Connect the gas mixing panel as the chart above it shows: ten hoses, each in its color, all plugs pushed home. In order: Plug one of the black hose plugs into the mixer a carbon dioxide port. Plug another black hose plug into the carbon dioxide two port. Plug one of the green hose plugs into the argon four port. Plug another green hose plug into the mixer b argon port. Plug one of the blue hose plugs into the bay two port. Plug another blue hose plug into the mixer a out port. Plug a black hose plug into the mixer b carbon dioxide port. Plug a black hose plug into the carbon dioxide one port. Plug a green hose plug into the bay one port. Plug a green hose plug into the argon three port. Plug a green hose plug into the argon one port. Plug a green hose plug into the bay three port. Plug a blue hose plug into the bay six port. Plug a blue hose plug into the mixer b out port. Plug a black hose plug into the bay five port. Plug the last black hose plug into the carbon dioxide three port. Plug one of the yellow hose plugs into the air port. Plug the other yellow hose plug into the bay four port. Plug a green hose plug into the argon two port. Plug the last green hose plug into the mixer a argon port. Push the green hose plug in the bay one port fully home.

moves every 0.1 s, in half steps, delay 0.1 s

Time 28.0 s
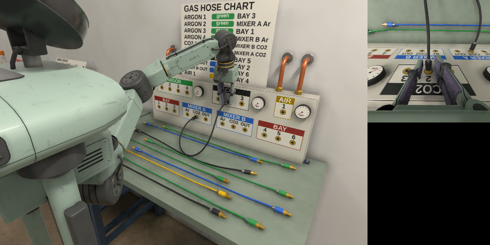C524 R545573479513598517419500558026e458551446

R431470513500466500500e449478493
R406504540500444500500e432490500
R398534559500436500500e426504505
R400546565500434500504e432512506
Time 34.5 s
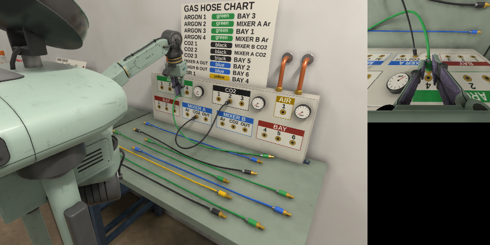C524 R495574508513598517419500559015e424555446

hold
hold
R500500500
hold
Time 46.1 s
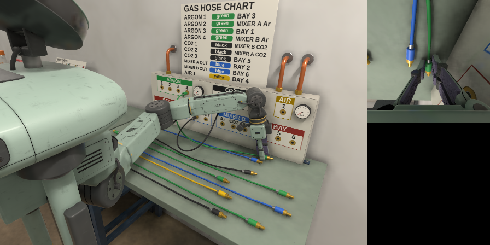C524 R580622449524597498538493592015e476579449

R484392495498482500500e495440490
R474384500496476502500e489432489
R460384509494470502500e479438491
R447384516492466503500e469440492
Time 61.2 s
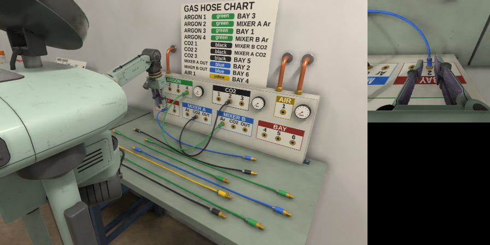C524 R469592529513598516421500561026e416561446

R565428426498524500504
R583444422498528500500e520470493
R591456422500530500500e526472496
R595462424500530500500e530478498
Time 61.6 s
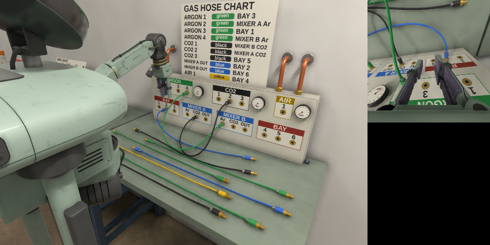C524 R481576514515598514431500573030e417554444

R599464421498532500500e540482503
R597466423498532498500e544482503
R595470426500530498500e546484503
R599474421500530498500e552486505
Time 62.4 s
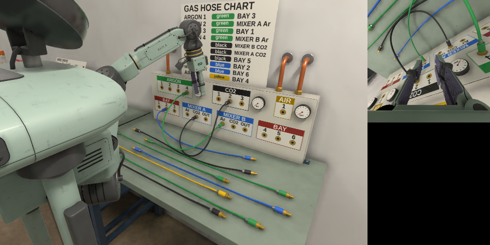C524 R520564482520598507468499595030e435547444

R599506421498532498500e568502503
R597510423500532498500e570504501
R599512421500532498500e574506497
R597520423500532498500e576508495
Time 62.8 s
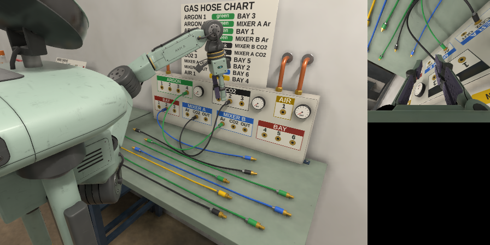C524 R538565468521598503487500599030e449547445

R593530426500532498500e574514495
R584554432500536498500e564528502
R570578443500536498500e547540509
R546600463500532498500
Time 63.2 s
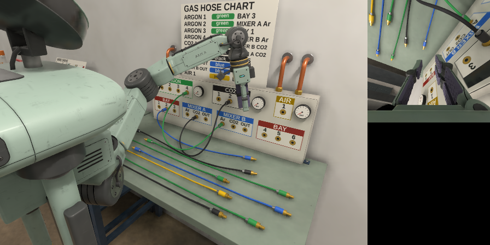C524 R559572451522598497514500599030e464550444

R525610478500528500500
R508594493498520500500
R502574498498514500500e491540517
R500542500500508498500
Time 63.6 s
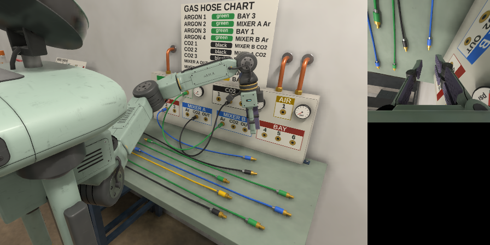C524 R566592445520598492533500594030e468561448

R498522500
R498508502500502500500
hold
hold
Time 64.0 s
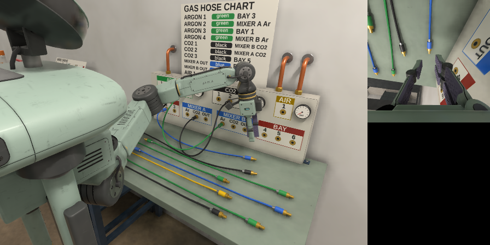C524 R566598445521597492537500593030e466564449

hold
R496526502
R490554505
R486576507e473536516
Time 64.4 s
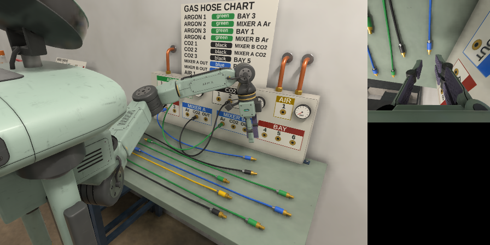C524 R565601446520598492537500593030e466565450

R488578507500500498500e473534514
R490574505
R494566504
R496544502
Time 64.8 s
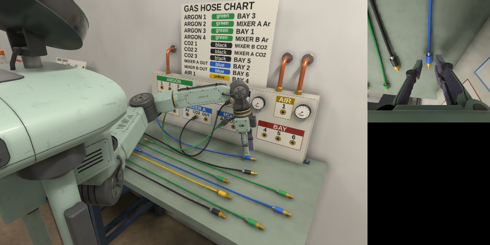C524 R563617447521597491537500593030e461573453

R498528500
hold
R500504500
R500502500500498500470
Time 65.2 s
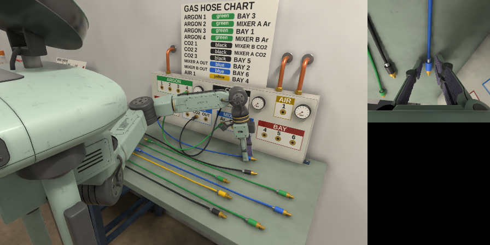C524 R563622447521597491537500593030e460577453

hold
R500502500500500500500
hold
hold
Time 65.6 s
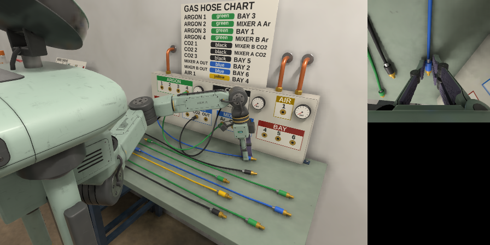C524 R563622447521597492537500593015e460577453

hold
hold
hold
hold
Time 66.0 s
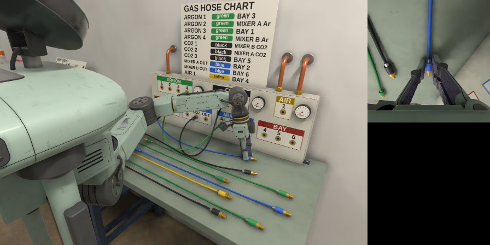C524 R563622447521597492537500593015e460577454

hold
R500464500500494500500
R496426496500488500500e499454492
R481394487500486500500e487436489
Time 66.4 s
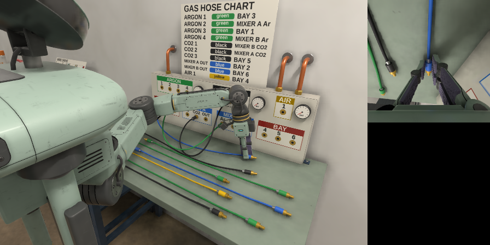C524 R563617447522597492534500594015e460576453

R458394475500488500500e469440490
R431412458e444456496
R408440444e422470499
R393466435500502502500e408484500
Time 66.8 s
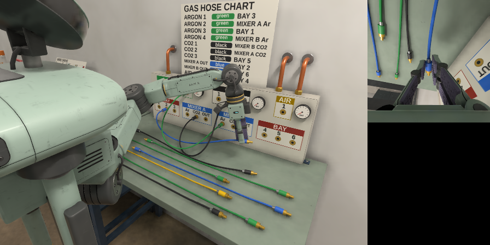C524 R552598441523597494528499596015e454564452

R387484433498506502500e408498498
R387490431498508502500e407502494
R385492431496508502500e407506490
R384490440496506502500e407510486
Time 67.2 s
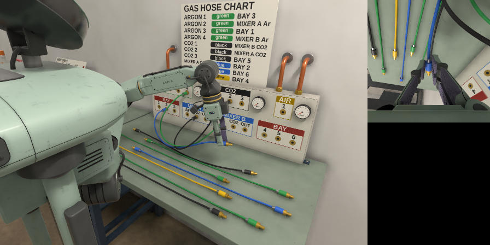C524 R530594427523597494531498595015e434562451

R381488452e402516480
R376484476498498502500e394522473
R370482501498490502500e383528462
R380478534498482502500e389528455
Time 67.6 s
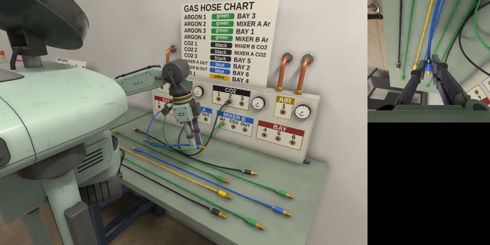C524 R505591419523597494531499595015e413565447

R394478561498474502500e387504435
R424486591500460502500e414484436
R457498613504446502500e449478453
R504514622504440502500e497472486
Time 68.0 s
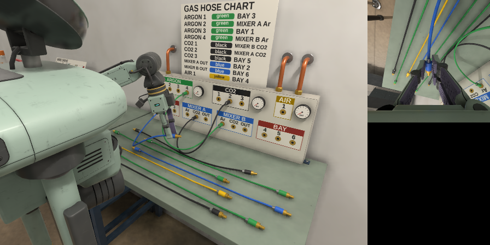C524 R486588433523597498509500600015e391567435

R538524624506436504500
R562530614508436503500e560470532
R573534609510436501500e573476539
R577534607508438501500e583472539
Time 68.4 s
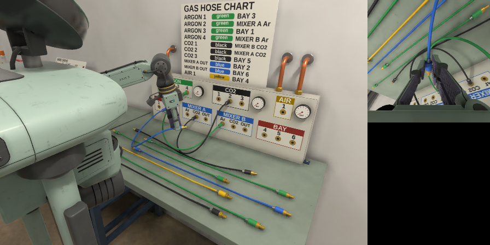C524 R492592454519598509471497596015e396561436

R577534607508440501500e590470534
R577532607506444502500e603492541
R575532603506448502500
R564526588504460502500
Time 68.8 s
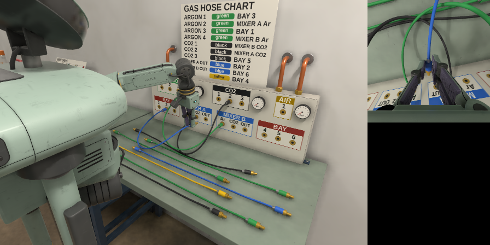C524 R507598475511598519435493575015e414557444

R548518565504474500500
R529510540504486498500
R516506523502492498500
R507504510502496500500
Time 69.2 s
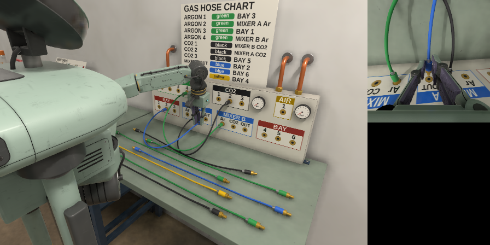C524 R517602490506597522420491560015e429559449

hold
hold
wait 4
R504498504
R507498508
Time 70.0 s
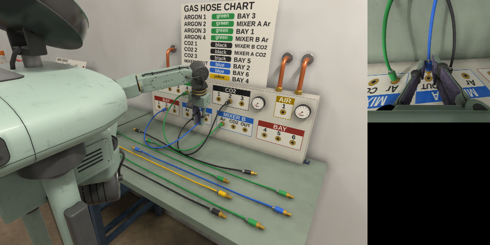C524 R518603491506597523419491559015e430559449

R507498510
R507498510500502500500
R507498510
R507500510e508496499
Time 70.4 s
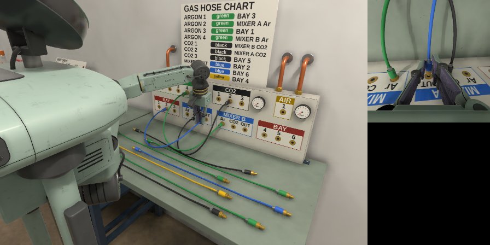C524 R519602492506597522419491559015e432559450

R507502510e508494499
R509500509502500498500
R509500511
R511500513
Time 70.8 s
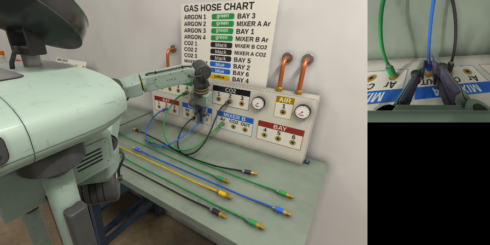C524 R520602494506597522420491559015e433559450

R509500511504500498500
R511500513
R513500517
R513500517
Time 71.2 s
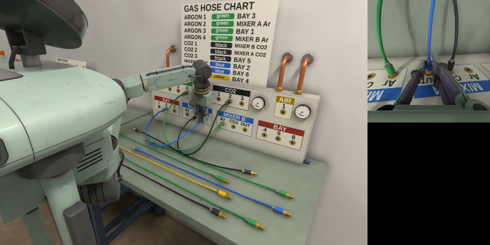C524 R521602495506597523420491559015e434559450

hold
hold
R504500506502500498500
R502500502500500500511
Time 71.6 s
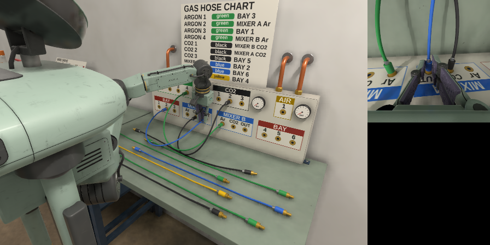C524 R522602496506597522420491559015e436560450

hold
R502500500
hold
R498494496
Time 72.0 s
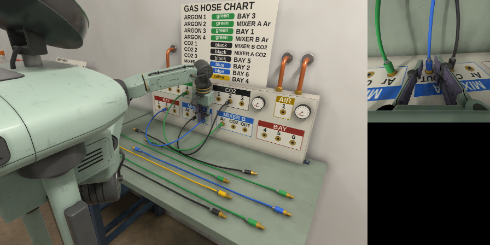C524 R522602496505597522420491559026e436560450

R495472484500502500500
R492446464500506500500
R496430436500516498500e479464481
R504432412498528498500e479464481
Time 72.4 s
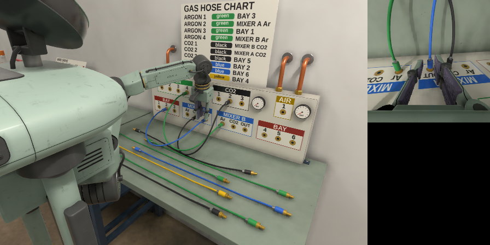C524 R521597493506597522421491560026e434557449

R513440397498536498500e483472485
R519446389496540498504e493480490
R523454388496542498500e499486492
R527460388496544498500e508488495
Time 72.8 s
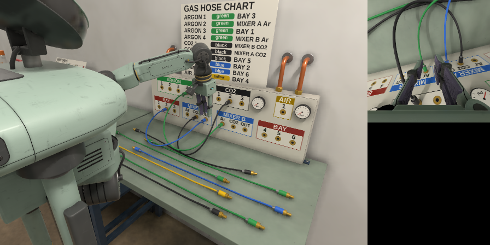C524 R524583470513597519439493579029e430551446

R535470385496548498500e518494501
R543482387496552498500e532502506
R557504392494556498500e549514513
R566524403494556500500e561522516
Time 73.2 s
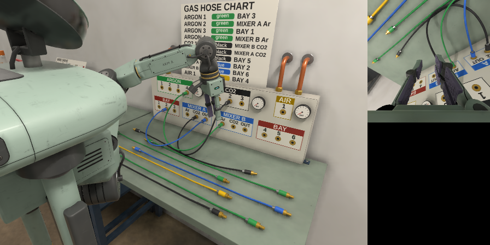C524 R531578447520597512469495595030e433550446

R577544415494556500500e573532519
R581558426496556498500e579542519
R580564441496552498500e577546515
R579566445496550498500e579546509
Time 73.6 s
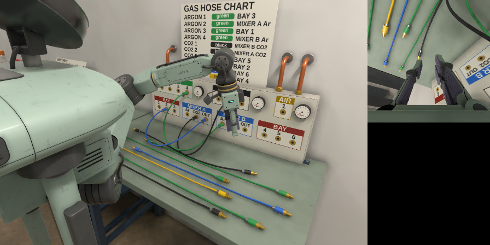C524 R546587431522598501508498600030e447555449

R565556456496538500500e566538504
R546540469498526498500e548526501
R527520482498516498500
R513512491498510498500
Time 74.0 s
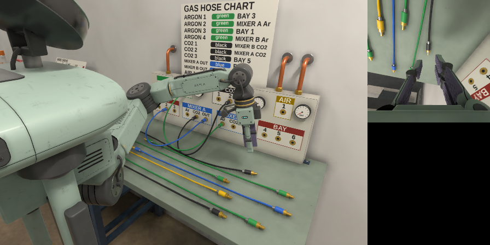C524 R558597422521597493533500595030e461563450

R504504498
hold
hold
R500500500
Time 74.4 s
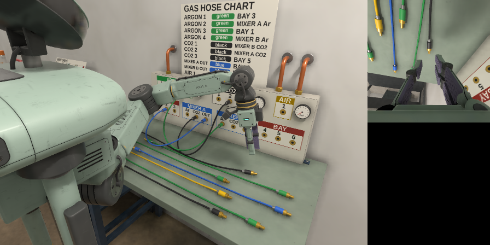C524 R559598422521597492535500594030e463564450

R500504500
R496526502
R490552507
R489574509502498502500e479534513
R488578507e481532511
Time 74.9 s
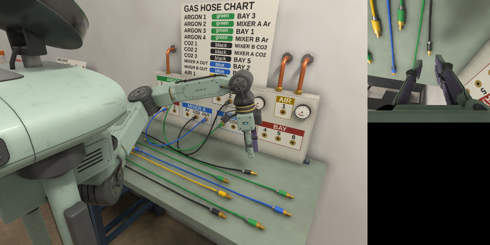C524 R558603422521597492535500594030e461567451

R490574505e483534511
R494566504e487532509
R496546502
R498528500
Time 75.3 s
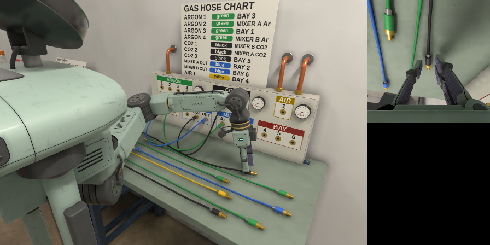C524 R557618424521597493534500594030e458574453

R500512498
hold
hold
R500502500500500500470
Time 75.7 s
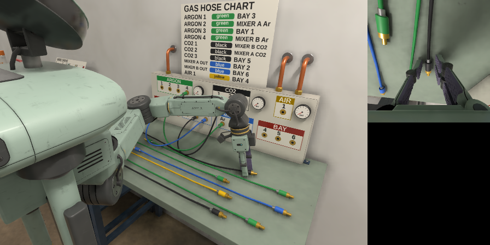C524 R556622423521598493534499594030e458576454

hold
hold
hold
hold
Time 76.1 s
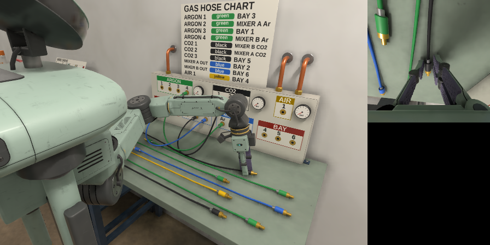C524 R556622424521598493534499594017e458576454

hold
hold
hold
hold
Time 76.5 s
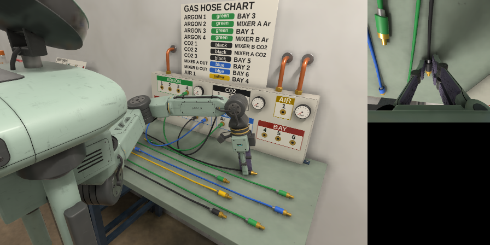C524 R556622424521598493534499594015e458576454

hold
R498468504500494500500
R495436512502482500500e492462495
R486422533506462498500e477444491
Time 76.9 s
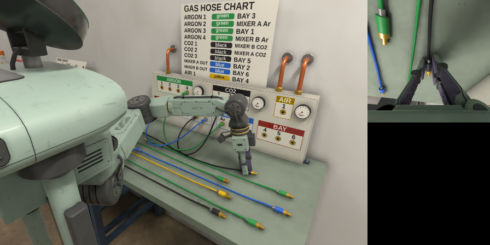C524 R556620424521598493533499594015e458575454

R475438552510446499500e469438488
R470456564514438501500e469440486
R468466566516436501500e473446486
R466476568516434503500e485470491
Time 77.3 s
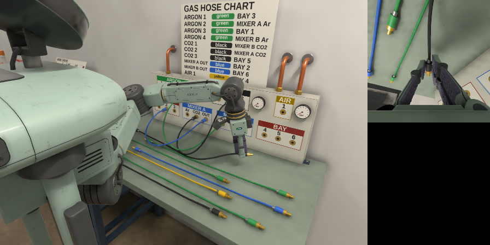C524 R552607433522597507500493600015e453563451

R467482570514434505500e498488496
R471486574513434507500
R477488576513436509500
R487492583513436509500
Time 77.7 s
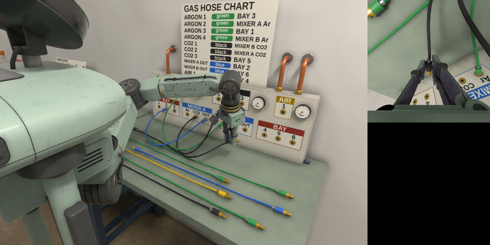C524 R546603447512596524456483588015e451558450

R498496586509440507500
R513504575506456506500e545492489
R522508559504472504500e542498491
R520506535502488500500
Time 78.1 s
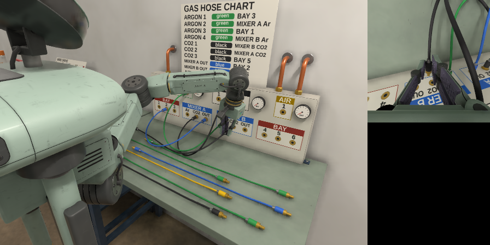C524 R544602462496595531428476565015e458555448

R511504517500496498500
R505502508
R502500502502500500500
hold
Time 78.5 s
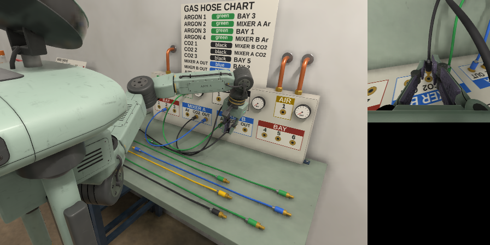C524 R547603469492595531422475557015e462556447

hold
hold
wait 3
R502500502
R504498506498498500500
